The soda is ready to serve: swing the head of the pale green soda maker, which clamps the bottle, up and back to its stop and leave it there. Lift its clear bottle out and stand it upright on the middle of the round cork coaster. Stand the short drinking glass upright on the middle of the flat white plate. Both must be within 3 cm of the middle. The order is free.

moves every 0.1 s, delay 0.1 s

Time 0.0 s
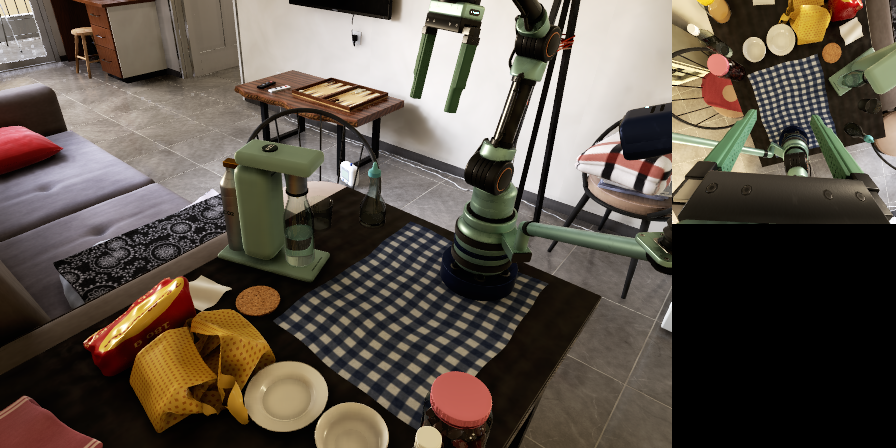C532 R538561434484598486455505589080

hold
R498502503499503500500
R494505507498508501500
R489511513495516502500
R484516519493524504500
R480520524491530505500
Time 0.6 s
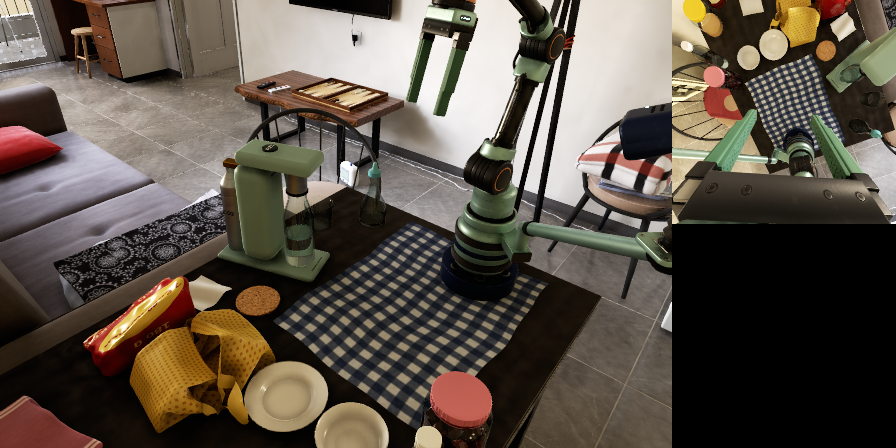C532 R535564437479597484469509595080

R477521528490533505500
R476522530490534505500
R476522531489533506500
R476522531489533506500
R476523532489533507500
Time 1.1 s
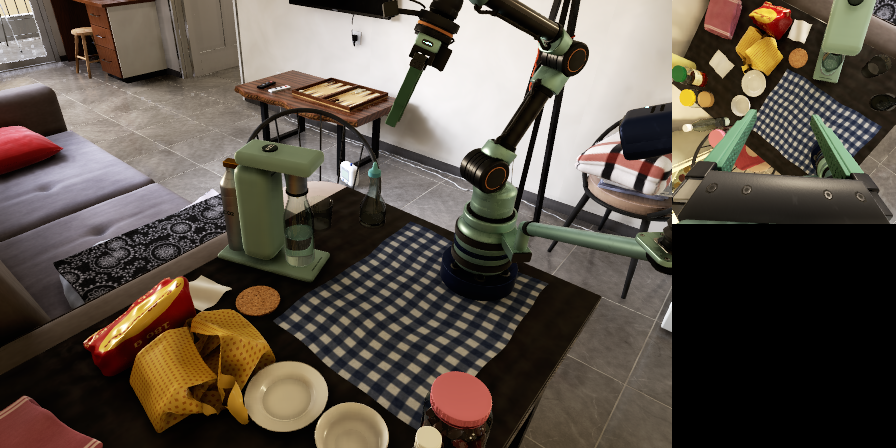C532 R524576451460590484525527593080

R475523533488533507500
R475524534488532508500
R475524535487532509500
R475524536487532510500
R474525537486531511500
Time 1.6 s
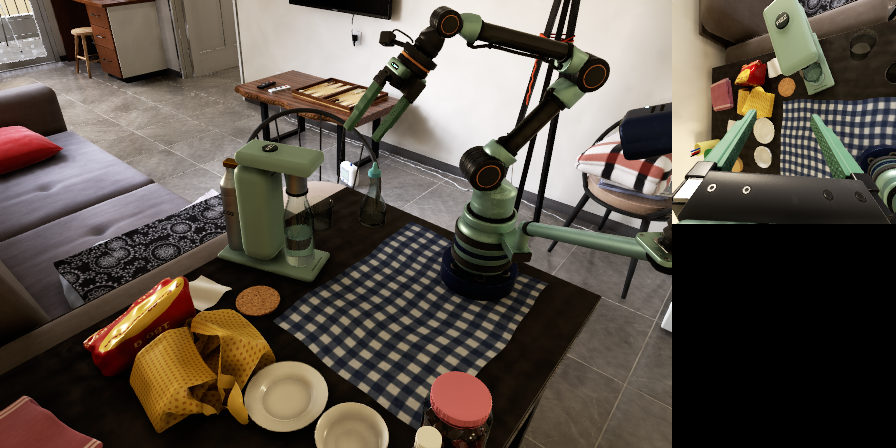C532 R511588467441581493565552556080

R474526538485530511500
R474525537485529512500
R475525536485527512500
R479521531488522511500
R485516524491516508500
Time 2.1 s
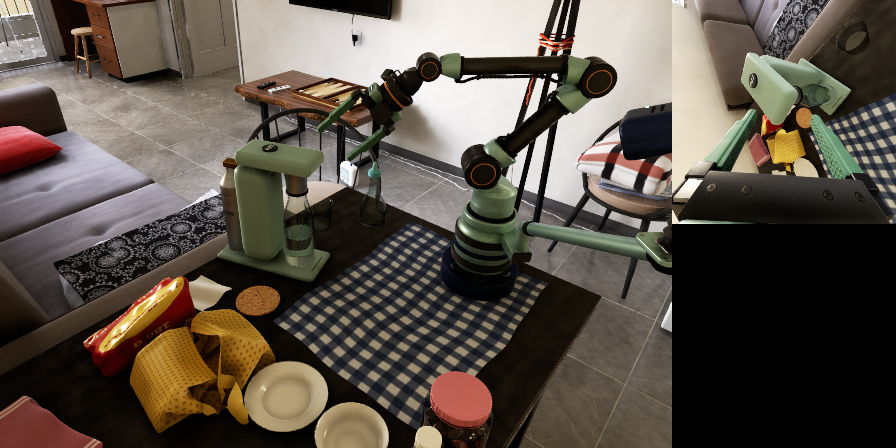C532 R498602485426567507568574503080

R491509515495509505500
R496504507498504502500
hold
hold
R499500500
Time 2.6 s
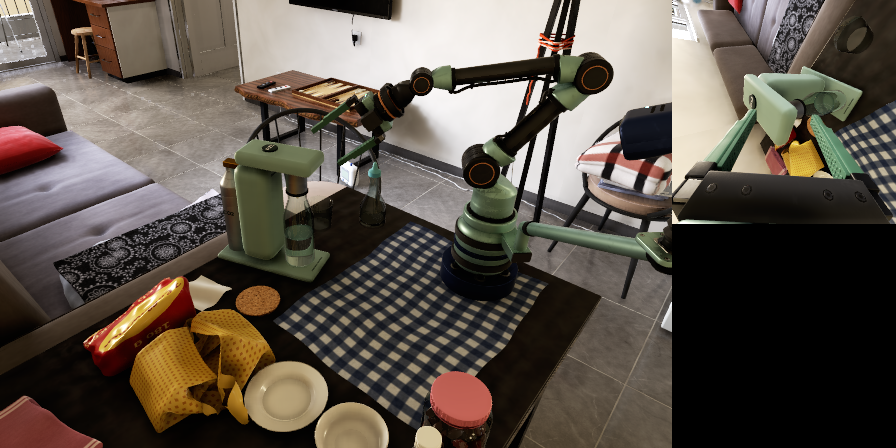C532 R495605490423563512562578490080

R496503500
R492507501500500501500
R486511502
R482514502500500501500
R481513502501499502500
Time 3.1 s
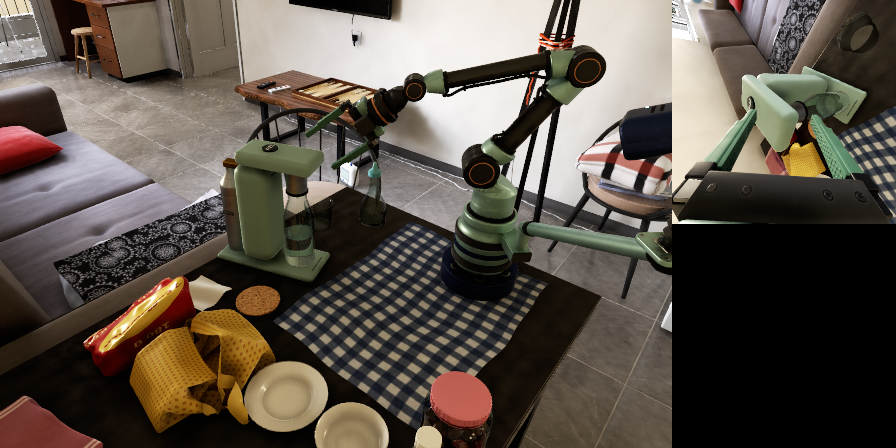C532 R490608490423563512562578490080

R483509502
R488500502501500503500
R494489501500500505500
R499476500501500508500
R500467500501500509500
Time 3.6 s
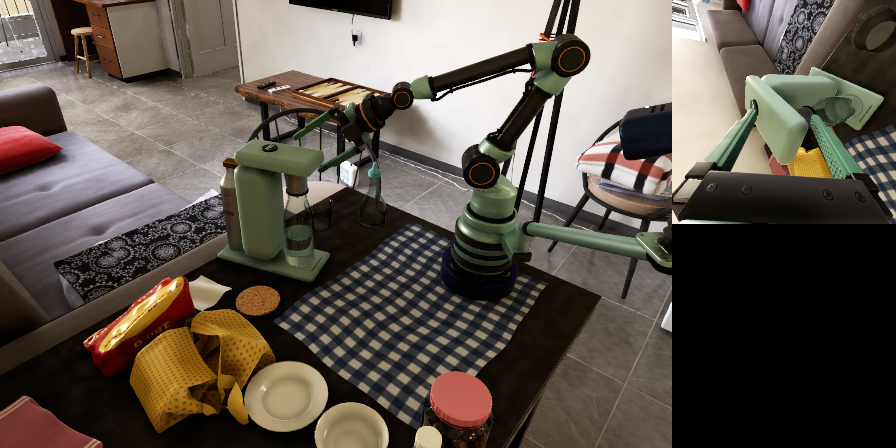C532 R484609491420558512558581491080

R497461501501500508500
R494461502501501505500
R491461504
R489463505
R487465506500501501500
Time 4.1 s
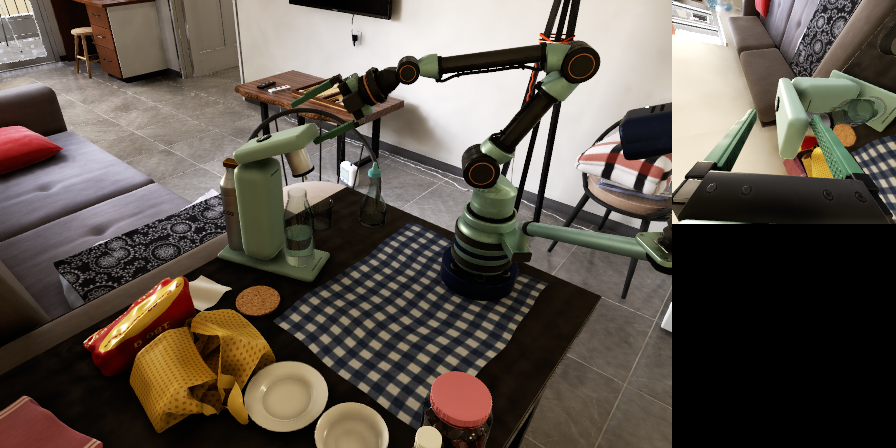C532 R482591492415551513550586492080

R485467506
R485472506500501501500
R487477506
R489483505
R491487504
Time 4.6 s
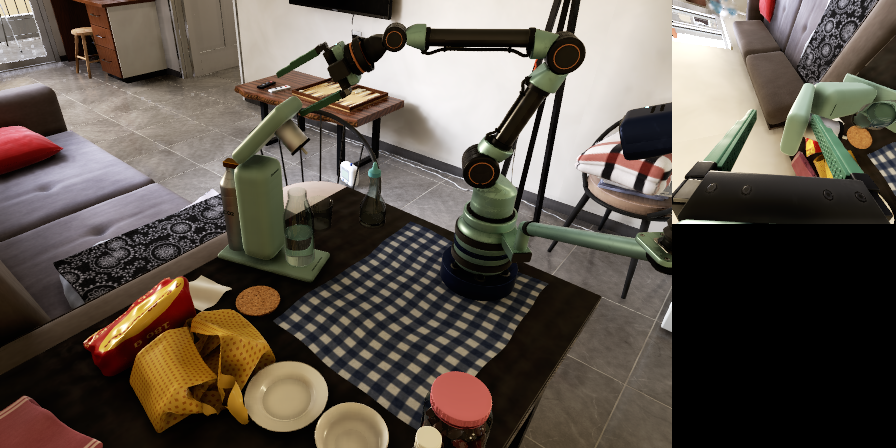C532 R475577495415551515550586491080

R495492502500500501500
R498495501
hold
hold
R507496498
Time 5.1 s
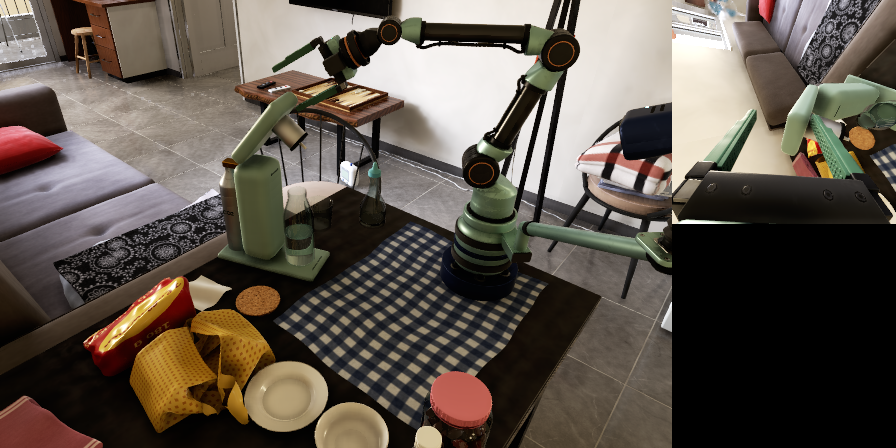C532 R474575496416552515551586491080

R516497495499500502500
R528505491493503501500
R536516488486507499500
R535527486477511498500
R529537485471515497500
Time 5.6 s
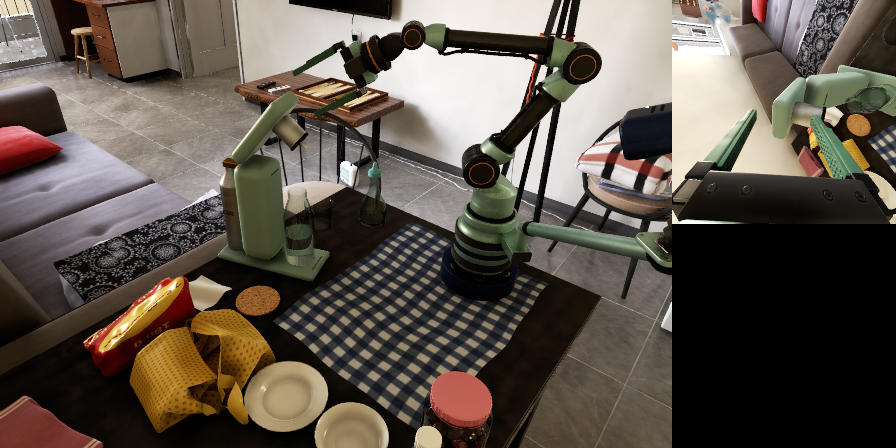C532 R487580491416553513548583471080

R521543486468518496500
R513545489468519496500
R502545492469521495500
R494545495470522495500
R488546497471523495500
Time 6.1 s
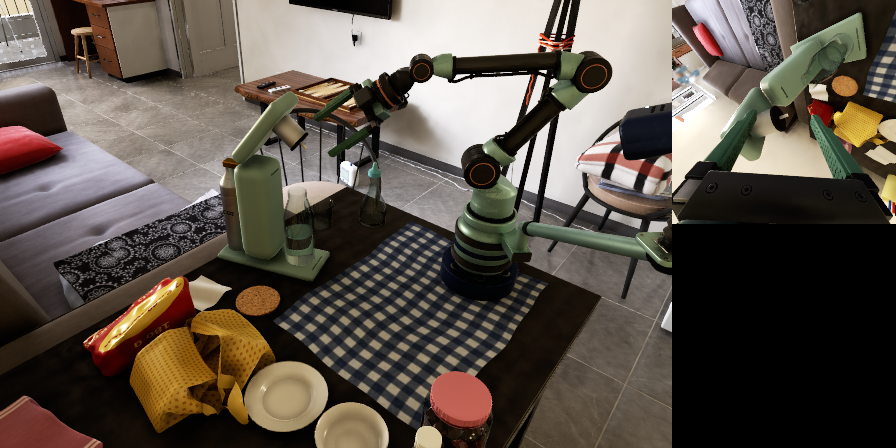C532 R492602486424565509531548418080

R485546497472524495500
R483545497473524495500
R483542498476523495500
R486532499482518496500
R490522499488512498500
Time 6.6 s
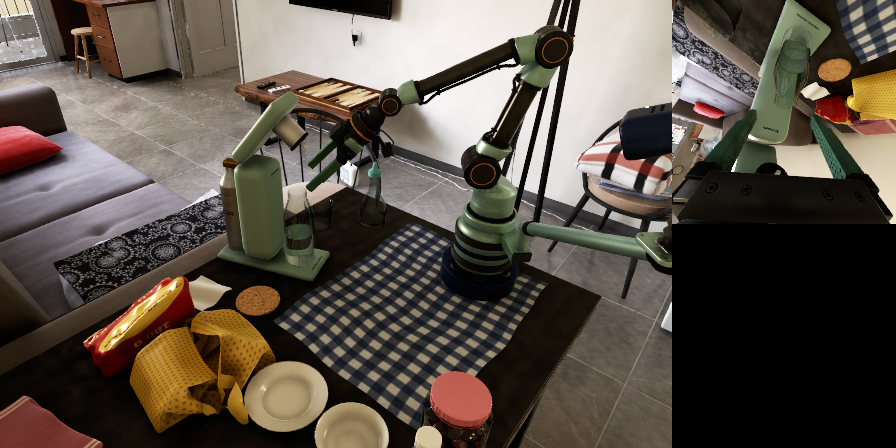C532 R485623486433574507499508400080

R495511499494506499500
hold
hold
R496503500500500500481
R493508501
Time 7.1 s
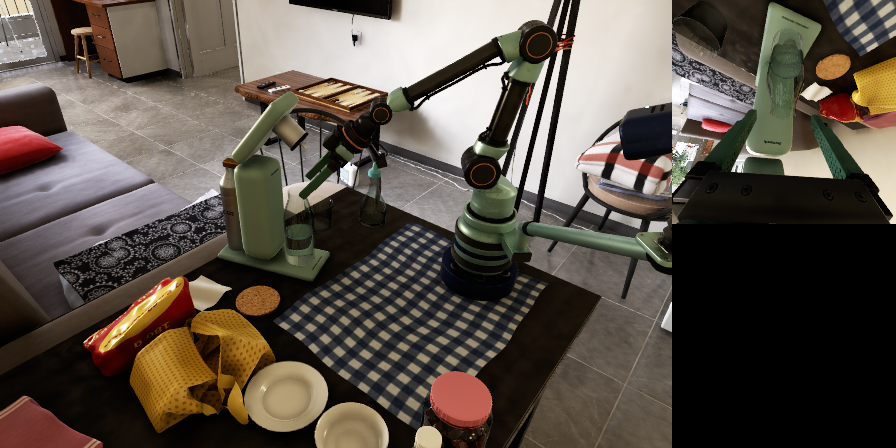C532 R483627485435576506491500400080

R489512501500500499500
R487514502
R488513502500500499500
R491510501
R495505501
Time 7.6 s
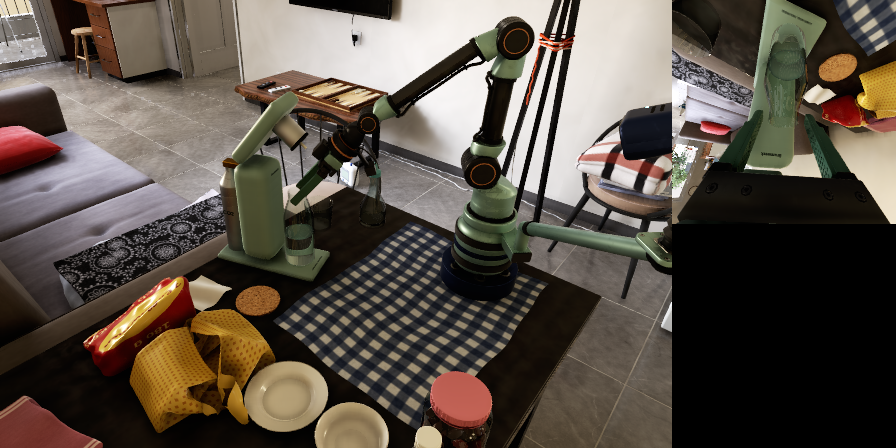C532 R477633486436577506491500400061

R498502500
hold
hold
R500500500500500500493
hold
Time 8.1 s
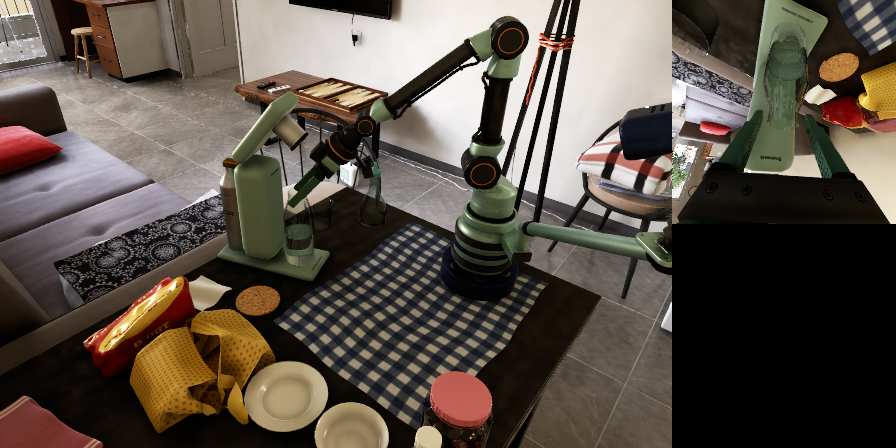C532 R476634486436576506491500400061

hold
R500500500500500500493
hold
R501500500500500500493
hold
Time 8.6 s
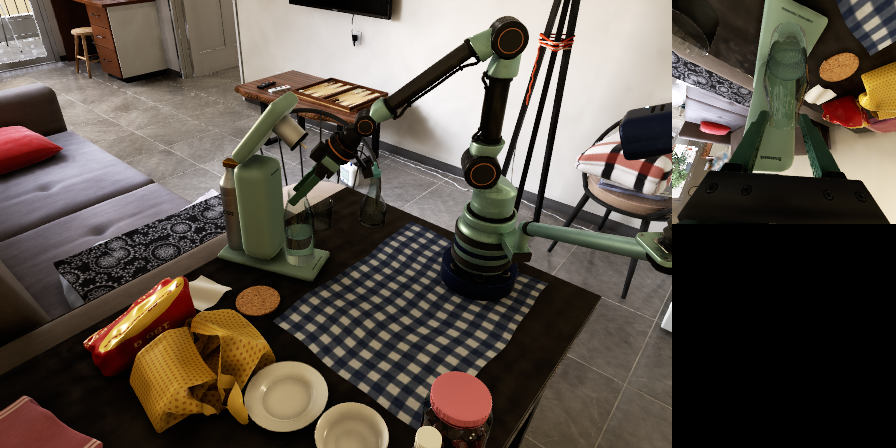C532 R476634486436576506491500400044

R500500500500500500493
hold
hold
R501499500500500500504
R505496498
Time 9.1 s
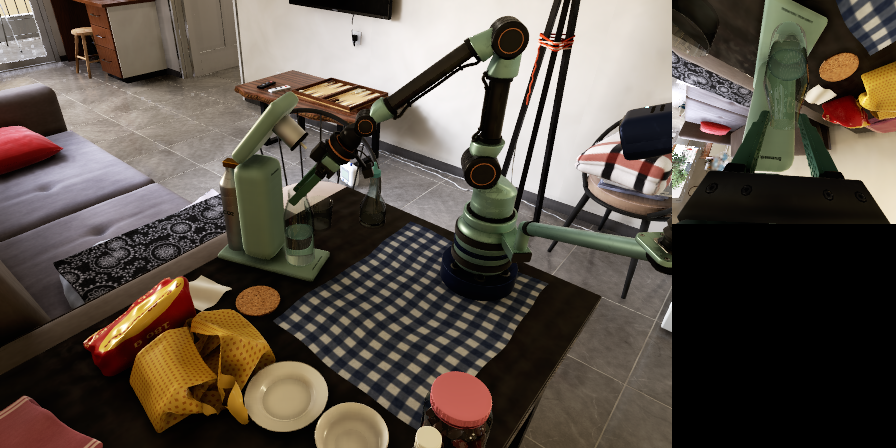C532 R476634486436576506490500400044

R508492494500499500500
R507489483500496500500
R505489471500492500500
R498491461500489501500
R488493456500488501500
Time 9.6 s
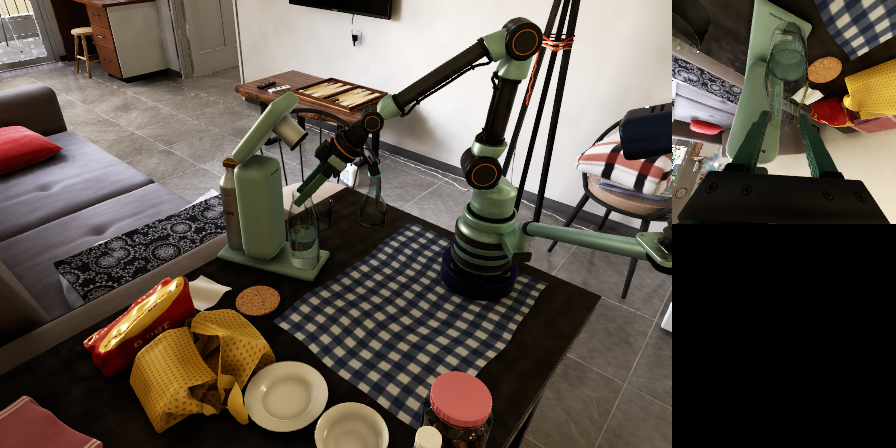C532 R479630475436577500500500400044

R477495458500489500500
R469496463500491500500
R464496468500493501500
R463497472500494501500
R465499476500495501500
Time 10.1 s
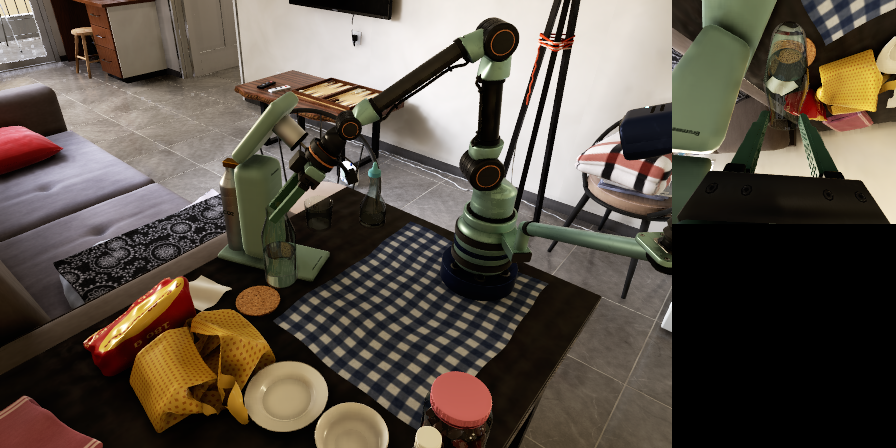C532 R465629458437577491514500401044

R470503480
R480507487500498501500
R490510494
R497507499
R500502500
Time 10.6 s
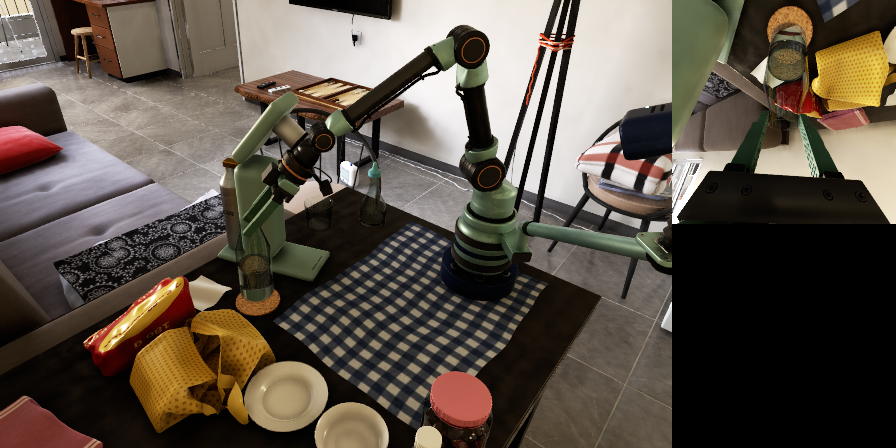C532 R455632451437576488519500402044

hold
hold
R500503500
R500508500500500500500
R501510500
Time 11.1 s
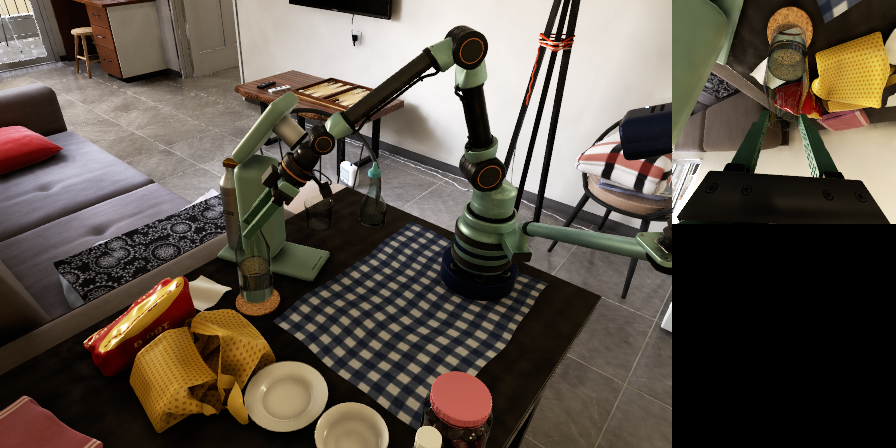C532 R455634451437576488519500402044

R501508500
R500505500
hold
hold
R500502500500500500536
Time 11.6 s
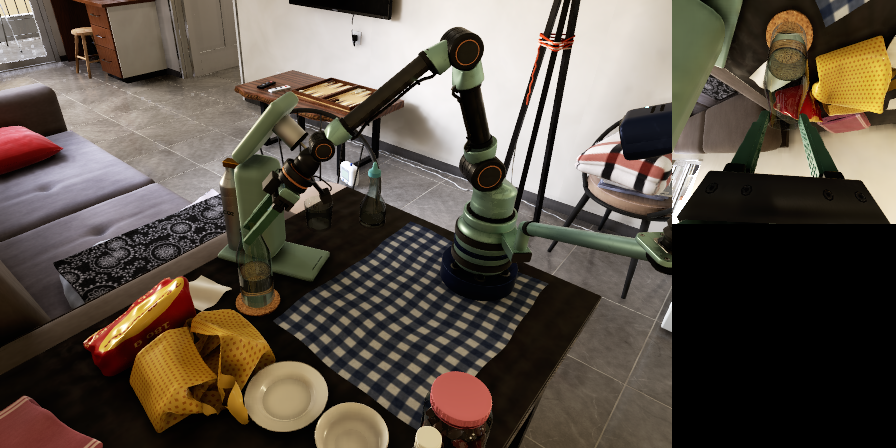C532 R455636451437576488519500402044

hold
hold
hold
hold
hold
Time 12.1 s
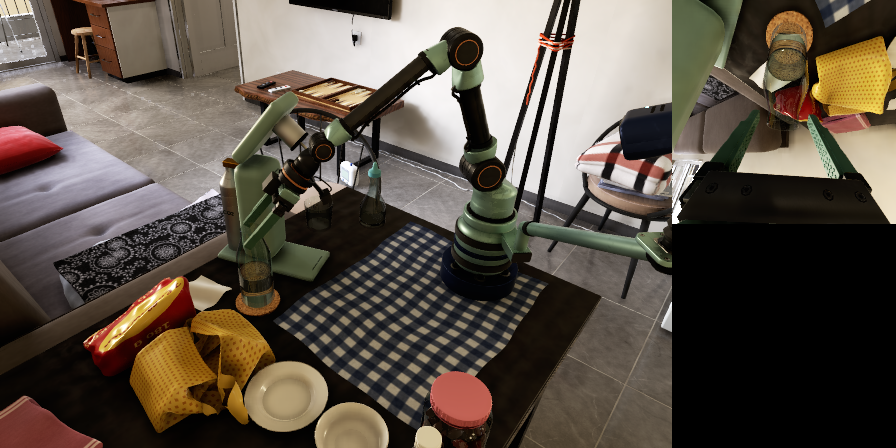C532 R455637451437576488519500402080

R501499500
R506494501
R512488503
R522484510500501499500
R530485518500503498500
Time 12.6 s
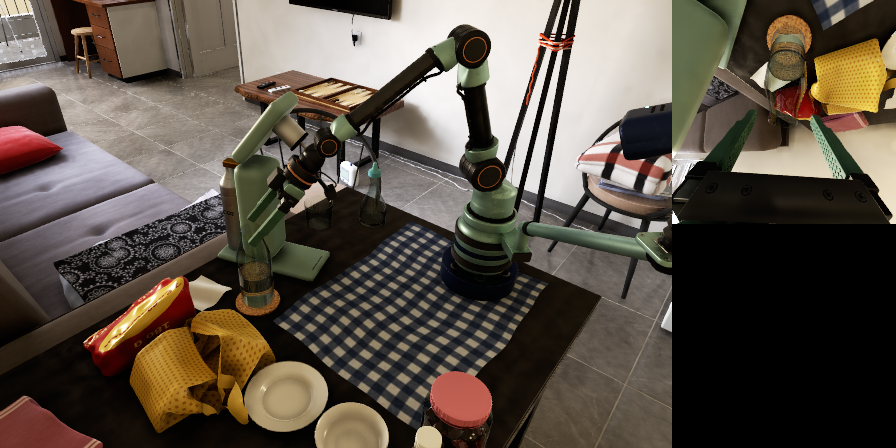C532 R458634452437576488519500402080

R535497528500505497500
R536511536501507496500
R534519541501509495500
R532521544500511495500
R528522547500512495500
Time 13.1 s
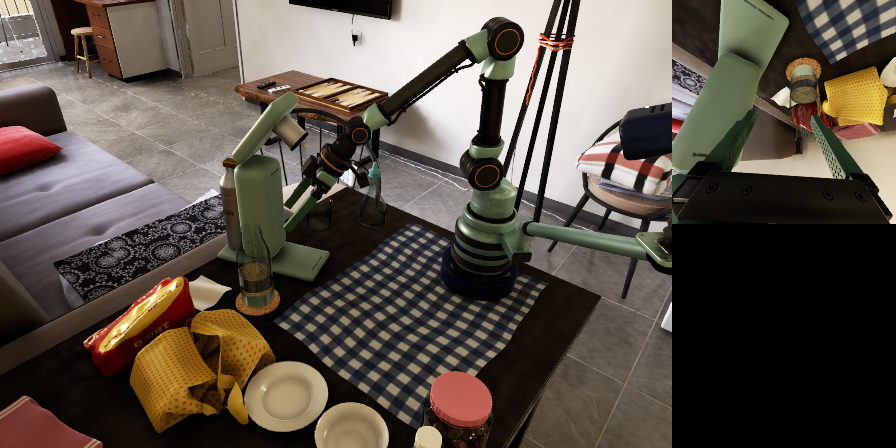C532 R476636468440580496507500400080

R524522550500513496500
R520522552500514496500
R517523553500515496500
R516523553500515497500
R516522552500515497500
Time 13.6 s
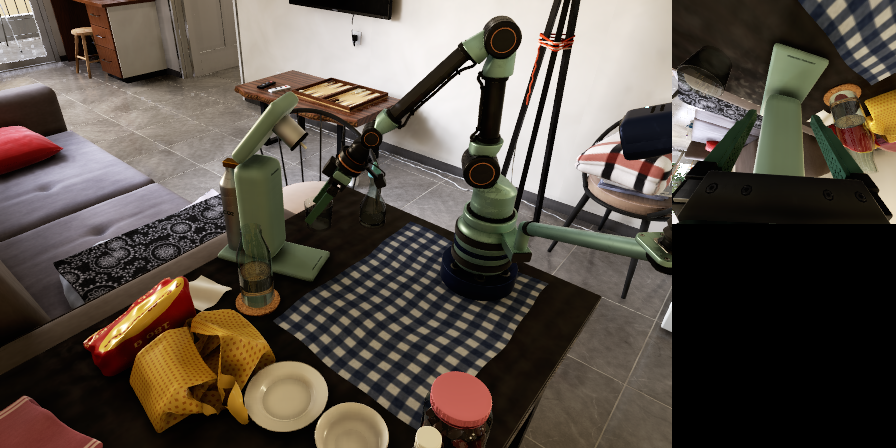C532 R487648492447584509482499402080

R516521551500514498500
R515521551500514498500
R515521549500514498500
R514519546500513498500
R511515536500510499500
